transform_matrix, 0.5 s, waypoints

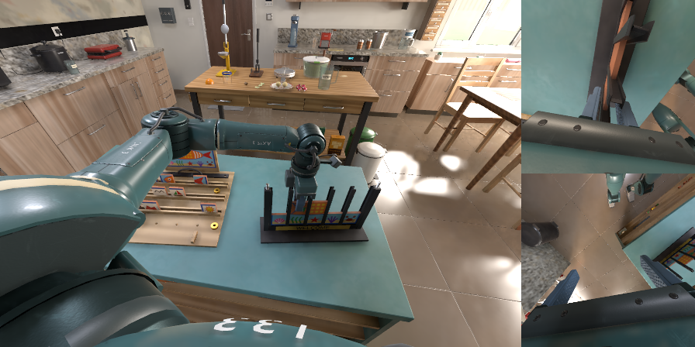R 320 -240 418, 0 0 -100, 0 100 0, 110. L 493 184 134, 0 0 -100, -81 -58 0, 27. Base. Head 34 40. Camera 99 48 584, 63 43 -64, 56 -83 0
right matrix: -1.000 0.000 0.000 0.320 0.000 1.000 0.000 -0.240 0.000 0.000 -1.000 0.418; gripper: 0.110
left matrix: 0.584 -0.812 0.000 0.493 -0.812 -0.584 0.000 0.184 0.000 0.000 -1.000 0.134; gripper: 0.027
base: 0.000 0.000 0.000
head: 0.599 0.700

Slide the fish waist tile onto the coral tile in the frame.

left matrix: 0.584 -0.811 -0.001 0.492 -0.811 -0.584 0.001 0.187 -0.001 0.001 -1.000 0.203
head: 0.598 0.700
